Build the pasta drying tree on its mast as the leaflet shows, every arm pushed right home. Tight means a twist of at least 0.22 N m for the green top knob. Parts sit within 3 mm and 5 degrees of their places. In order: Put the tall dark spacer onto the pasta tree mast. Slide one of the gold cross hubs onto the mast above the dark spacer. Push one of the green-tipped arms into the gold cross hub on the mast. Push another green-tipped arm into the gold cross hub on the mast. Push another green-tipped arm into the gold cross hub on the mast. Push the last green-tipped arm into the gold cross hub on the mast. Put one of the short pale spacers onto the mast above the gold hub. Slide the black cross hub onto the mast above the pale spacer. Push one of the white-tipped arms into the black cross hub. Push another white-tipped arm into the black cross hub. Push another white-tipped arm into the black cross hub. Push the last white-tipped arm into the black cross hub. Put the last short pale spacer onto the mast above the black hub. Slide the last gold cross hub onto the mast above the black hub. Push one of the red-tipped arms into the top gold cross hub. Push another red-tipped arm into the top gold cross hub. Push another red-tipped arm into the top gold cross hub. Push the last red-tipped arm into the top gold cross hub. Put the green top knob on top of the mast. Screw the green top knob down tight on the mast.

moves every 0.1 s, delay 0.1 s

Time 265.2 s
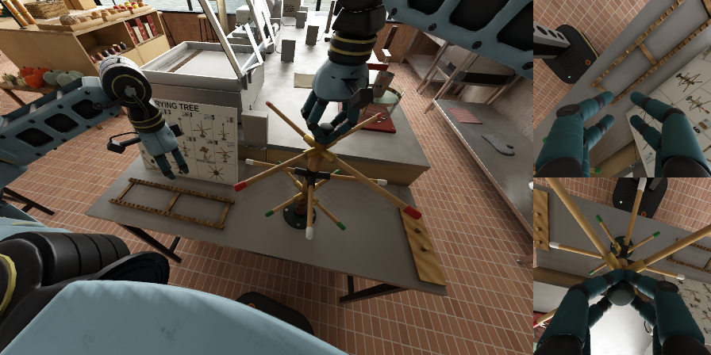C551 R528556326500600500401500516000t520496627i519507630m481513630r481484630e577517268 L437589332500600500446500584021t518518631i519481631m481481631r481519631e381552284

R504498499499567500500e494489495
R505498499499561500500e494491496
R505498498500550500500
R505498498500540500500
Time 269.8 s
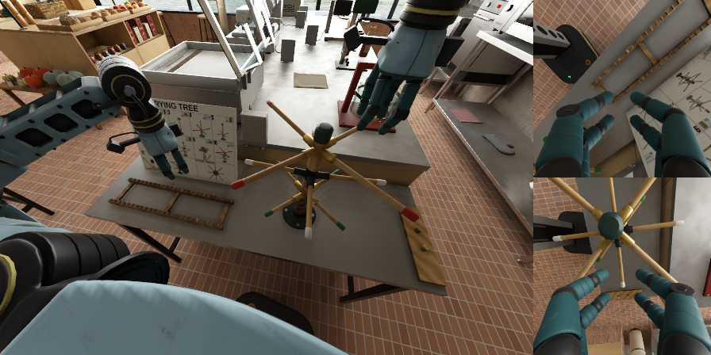C551 R552547323499600501531500595034t519475631i519525631m481525631r481475631e586509256 L437589332500600500446500584021t518518631i519481631m481481631r481519631e380552283

R561509490e532510481
R560509490e528510482
R555508491
R547506493
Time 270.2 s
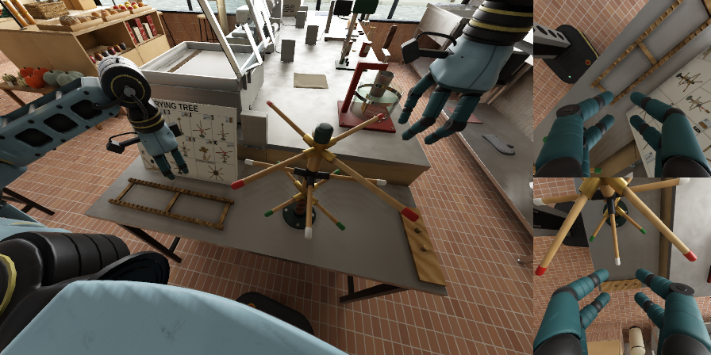C551 R573550320499600500531500595034t519475631i519525631m481525631r481475631e597512249 L437589332500600500446500584021t518518631i519481631m481481631r481519631e380552283

R534504494
R521503496
hold
hold
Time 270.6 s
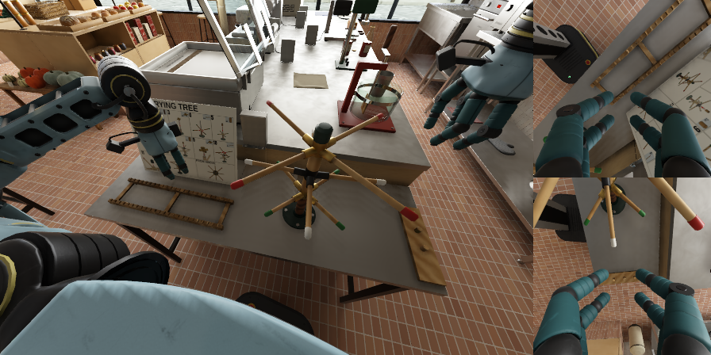C551 R582552319499600500531500595034t519475631i519525631m481525631r481475631e601514247 L436589332500600500446500584021t518518631i519481631m481481631r481519631e380552283

hold
hold
hold
hold
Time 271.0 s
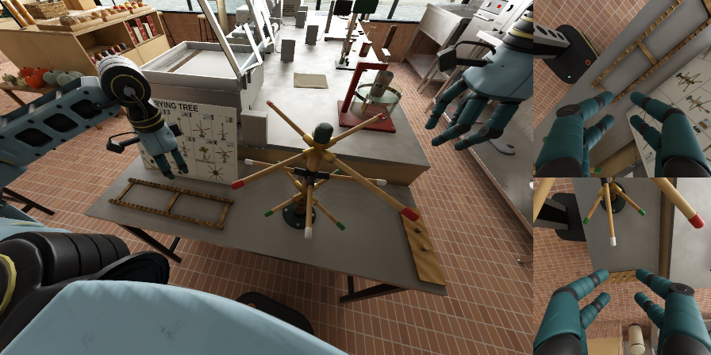C551 R583552319500600500531500595034t519475631i519525631m481525631r481475631e601514247 L437589332500600500446500584021t518518631i519481631m481481631r481519631e380552283

hold
hold
hold
hold
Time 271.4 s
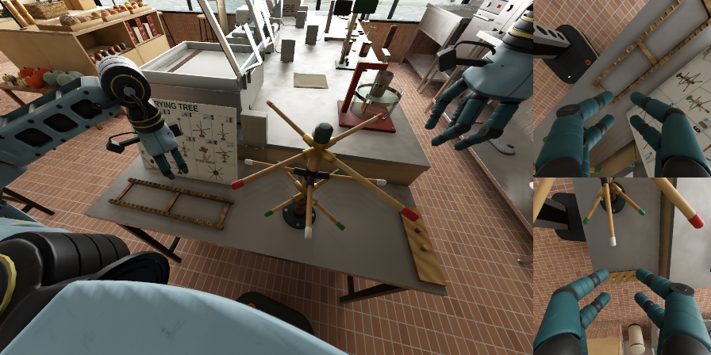C551 R583552319500600500531500595034t519475631i519525631m481525631r481475631e601514247 L437589332500600500446500584021t518518631i519481631m481481631r481519631e380552283

hold
hold
hold
hold
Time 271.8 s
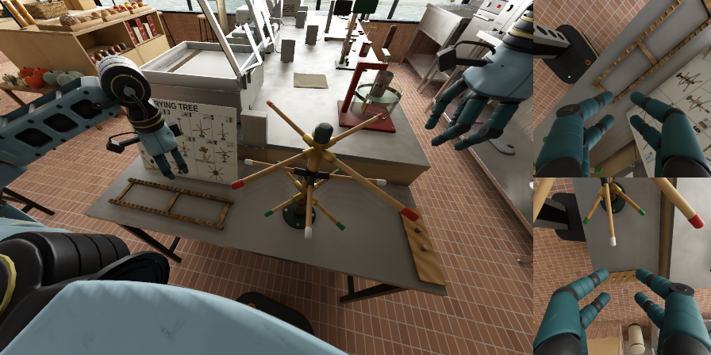C551 R583552319500600500531500595034t519475631i519525631m481525631r481475631e601514247 L437589332500600500446500584021t518518631i519481631m481481631r481519631e380552283

done
